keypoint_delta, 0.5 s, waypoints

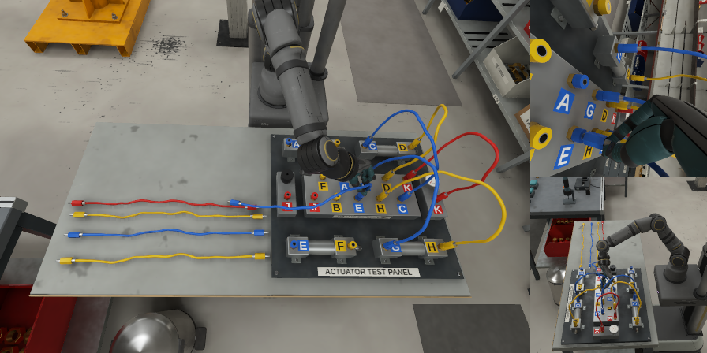R 281 556 247, 48 74 -47, 70 0 72, 0, tips 12 32 105, 13 46 106, 5 37 57. Base. Camera 1482, 5 89 44, 100 -5 0

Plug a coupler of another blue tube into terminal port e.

R501511499496500497502500503t503526488i505474487m500500496 B500500500
